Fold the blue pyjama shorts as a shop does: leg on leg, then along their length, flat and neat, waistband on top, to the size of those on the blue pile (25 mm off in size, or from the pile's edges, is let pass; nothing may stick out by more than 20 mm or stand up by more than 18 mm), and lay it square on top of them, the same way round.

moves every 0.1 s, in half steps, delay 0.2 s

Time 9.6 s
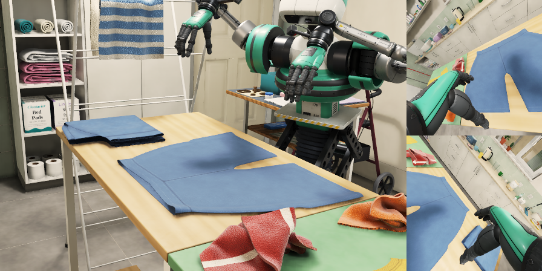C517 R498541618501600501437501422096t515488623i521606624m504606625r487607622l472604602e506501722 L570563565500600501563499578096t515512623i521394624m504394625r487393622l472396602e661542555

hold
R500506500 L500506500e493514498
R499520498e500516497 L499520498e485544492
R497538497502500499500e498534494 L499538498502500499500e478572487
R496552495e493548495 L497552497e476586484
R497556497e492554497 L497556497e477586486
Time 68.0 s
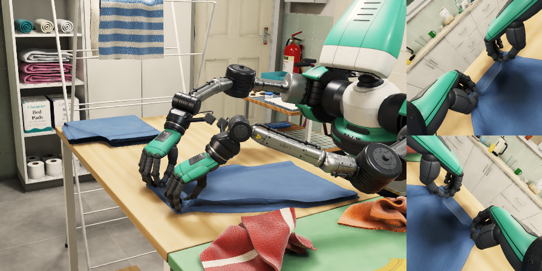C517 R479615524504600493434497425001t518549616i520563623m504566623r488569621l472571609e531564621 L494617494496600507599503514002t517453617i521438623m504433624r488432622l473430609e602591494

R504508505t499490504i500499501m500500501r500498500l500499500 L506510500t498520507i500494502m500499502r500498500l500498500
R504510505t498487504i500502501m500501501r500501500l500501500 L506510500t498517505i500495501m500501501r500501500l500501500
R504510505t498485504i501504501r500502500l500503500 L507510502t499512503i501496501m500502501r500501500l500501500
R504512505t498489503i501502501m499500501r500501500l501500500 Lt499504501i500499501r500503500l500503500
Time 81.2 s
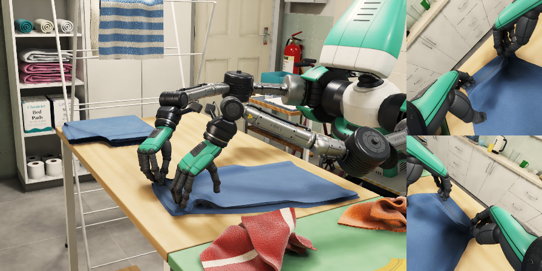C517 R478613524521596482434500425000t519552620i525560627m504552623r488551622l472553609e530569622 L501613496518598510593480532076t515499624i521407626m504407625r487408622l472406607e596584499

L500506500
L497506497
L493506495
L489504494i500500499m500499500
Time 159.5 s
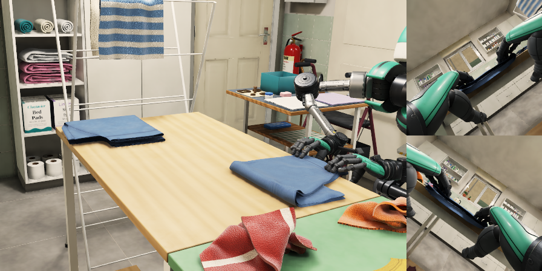C517 R586625592440557444459418461080t515500625i521594626m504594625r488595622l473595607e607583704 L603627563420556481555583513079t515500625i521406625m504406625r488405622l473406607e718609518

R501500502t500501500i500498500m500497500r500499500l500498501 L501500502t500498500i500501500r500501500l499500500
R503498500t500502499i500496500m500495500r500497500l500498501 L501498502t500497499m500505500r500503500
R503498500t500500499m500495500r500495500l500497501 L500496500t499500499m500505500r500504500l500502500
R503496500i500495500r500496500l500497501 L500496500t500497499i500501500m500505500r500504500l500503501
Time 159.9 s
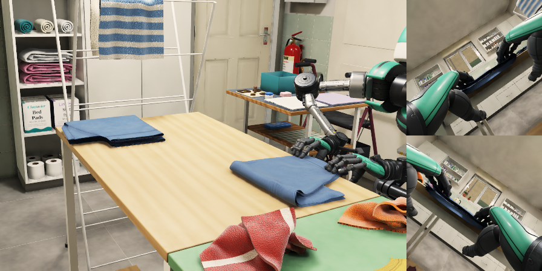C517 R586625592440557444459418461075t515504625i521594626m504594625r488592622l473592608e607583704 L603627563420557481555582513075t515496625i521406625m504406625r487408622l472409609e718609518

R503496500t500505500i500495500m500495500r500495500l500495500 L501496502t500495500m500505500r500504500l500504501
R503496500t500505500i500494500m500494500r500495500l500496500 L500494503t500495500m500506500r500504500l500503500
R501494502t500505500l500496500 L498494501t500494500m500510500r500504500l500505500
R501494502t500504500i500494500m500495500r500495500l500497500 L500494500t500495500m500505500r500504500
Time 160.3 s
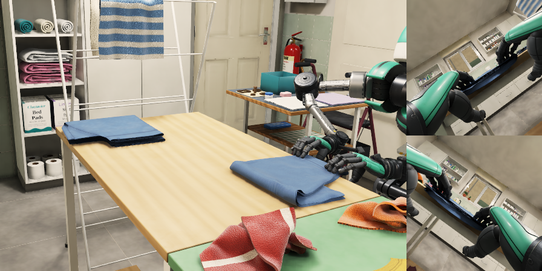C517 R587624592440557444459418461069t515506624i521590625m504590625r488587622l473586609e607582705 L603626563420557481555582513070t515493624i521406625m504409625r487412622l472413610e718608518

Rt500504500i500494500m500495500r500495500l500496500 L501496502t500495500m500505500r500504500l500504500
R502496499t500504500i500494500m500495500r500495500l500496500 L501496502t500496500m500506500r500505500l500503500
R503496500t500504500i500494500m500490500r500495500l500496500 L500496500t500496500m500510500r500505500l500504500
R503496500t500504500i500494500m500494500r500495500l500497500 L500496500t500497500m500506500r500505500l500504500
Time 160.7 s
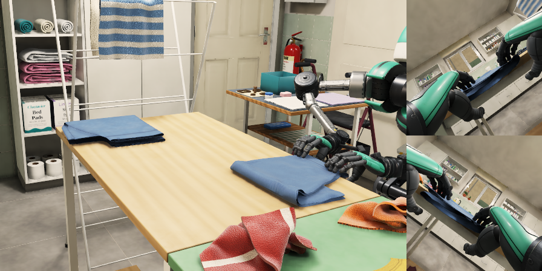C517 R587623592440557444459418460059t515512624i521585625m504585625r488582622l473582609e608582705 L603625563420557481555582513061t515487624i521406625m504415626r487416622l472418609e718608518

R503494500t500504500i500490500m500495500r500495500l500496500 L500496503t500497500m500506499r500505500l500504500
R503494500t500504500i500495500m500494499r500495500l500496500 L500494503t500497500m500506499r500505500l500504500
R503494500t500504500i500495500r500494500l500496500 L500494500t500497500r500506499l500505500
R501494502t500504500i500494500m500494500r500494500l500496500 L500494500t500497500m500506500r500506499
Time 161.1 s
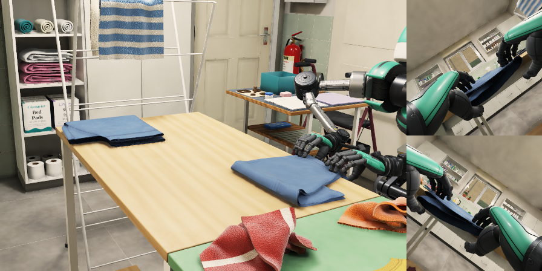C517 R587622592440557444459418460048t515516624i521579625m504580626r488577622l473577609e608582705 L603624563420557481555582513054t515483624i521406625m504420625r487422622l472423609e718608518

R500494500t500504500i500495500r500494500l500495500 L500494500t500497500m500505500r500506500l500505500
R502494499t500504500i500494500m500495500r500495500 L501494502t500497500m500505500
R503496500t500504500i500494500m500494500r500495499l500495500 L501494502t500492500m500505500r500505500l500505500
R503494500t500505500m500494500r500495499l500496500 L500494500t500491500m500506500r500506500
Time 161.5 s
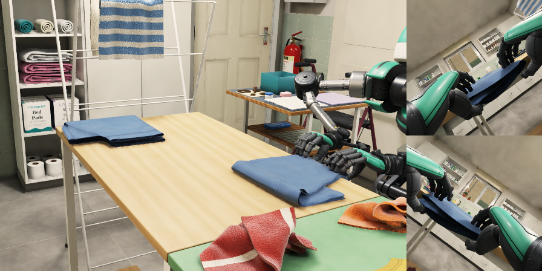C517 R588620592440557444459418460038t515521624i521573626m504574626r488570622l472571609e608581706 L603622564420557481555582513048t515480624i521406625m504426625r487428622l472429609e718608517

R500494500i500494500m500494500r500495500l500495500 L498494501t500491500m500506500r500506500l500505500
R499494498t500505500i500494500m500494500r500496500l500496500 L497494500t500497500m500506499r500505500
R499496498t499505500i500494500m500494500r500495500l500495500 L497494500t500497500m500506499r500506500l500505500
R499496498t499505500i500494500m500494500r500496500 L497496500t499497500m500506500r500505500
